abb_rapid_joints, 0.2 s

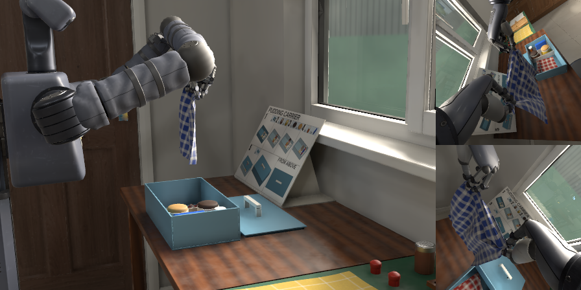R joints 109 5 -77 87 75 -88 62, 516 111 354, 0 0 -100, 94 34 0, 0, tips 14 37 125, 23 49 125, 7 48 126, -10 43 56, -22 42 51. L joints 86 48 -43 73 104 -106 -42, 548 303 354, 0 -1 -100, -25 97 -1, 0, tips 10 -38 122, 23 -44 123, 8 -52 128, -10 -43 56, -22 -42 51. Torso joints 613. Base. Camera -46 -1448 508, 36 91 -19, 93 -37 -3
T_ROB_R: MoveAbsJ [108.9,5.3,-77.5,86.7,75.0,-87.9,62.2], vmax, fine, tool0;
T_ROB_R: g_MoveTo 0.0;
T_ROB_R: Set_thumb [14.4,36.7,124.9];
T_ROB_R: Set_index [23.2,49.2,125.3];
T_ROB_R: Set_middle [7.2,47.9,126.4];
T_ROB_R: Set_ring [-9.7,42.7,56.0];
T_ROB_R: Set_little [-21.8,41.8,51.2];
T_ROB_L: MoveAbsJ [86.1,48.0,-43.3,73.4,103.8,-105.8,-42.3], vmax, fine, tool0;
T_ROB_L: g_MoveTo 0.0;
T_ROB_L: Set_thumb [10.4,-38.5,121.6];
T_ROB_L: Set_index [23.3,-43.7,123.4];
T_ROB_L: Set_middle [8.3,-52.3,128.0];
T_ROB_L: Set_ring [-10.0,-42.9,56.1];
T_ROB_L: Set_little [-21.8,-42.0,51.0];
Set_torso [612.9];
Set_base [0.0,0.0,0.0];

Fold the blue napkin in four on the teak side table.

T_ROB_R: MoveAbsJ [108.7,5.8,-77.4,87.0,75.1,-87.9,61.8], vmax, fine, tool0;
T_ROB_R: g_MoveTo 0.3;
T_ROB_R: Set_thumb [18.2,67.6,110.8];
T_ROB_R: Set_index [18.7,33.8,117.9];
T_ROB_R: Set_middle [3.8,32.7,117.3];
T_ROB_R: Set_ring [-9.8,43.0,55.8];
T_ROB_R: Set_little [-21.4,41.8,51.2];
T_ROB_L: MoveAbsJ [86.1,48.0,-43.5,73.2,103.2,-105.7,-42.1], vmax, fine, tool0;
T_ROB_L: Set_thumb [17.7,-56.6,113.3];
T_ROB_L: Set_index [18.4,-33.2,118.7];
T_ROB_L: Set_middle [4.0,-33.4,116.6];
T_ROB_L: Set_ring [-10.6,-42.3,55.6];
T_ROB_L: Set_little [-21.3,-41.5,51.4];
Set_base [0.0,0.0,3.7];
